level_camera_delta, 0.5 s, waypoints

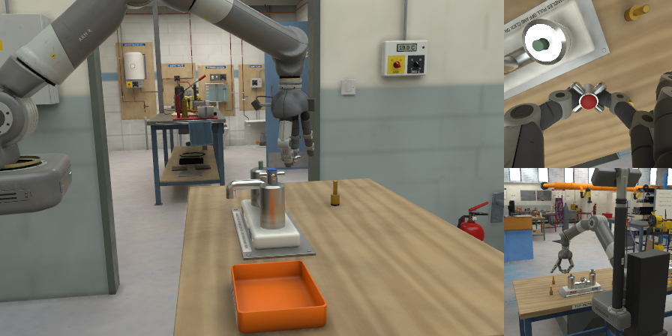R 97 192 1145, 0 100 3, 35 -3 94, 16, tips 0 -21 174, 30 102 174, 0 19 177, -30 102 174. Camera 349, 0 19 98, 100 3 0

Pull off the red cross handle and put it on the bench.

R545594519503479498485t500528486i500504497m500455472r500504497
